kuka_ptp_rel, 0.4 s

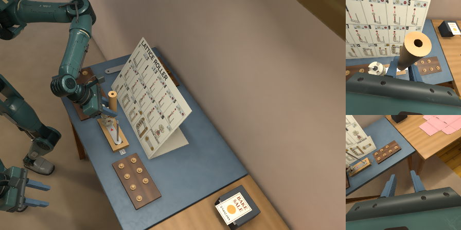R joints 116 67 -121 112 -96 37 19, 540 -256 217, 61 35 -71, 50 -87 0, 39. L joints 104 17 -104 93 -119 95 109, 571 105 231, 58 40 -71, 56 -83 0, 27. Torso joints 384. Base. Camera 904 -462 1131, -12 58 -81, 92 37 13

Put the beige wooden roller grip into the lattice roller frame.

R: PTP_REL {A1 0.00, A2 -0.04, A3 0.00, A4 0.01, A5 -0.04, A6 0.01, A7 0.07}
L: PTP_REL {A1 -3.31, A2 -12.06, A3 0.29, A4 -15.63, A5 0.06, A6 0.04, A7 -0.44}
L: GRIP(0.1)
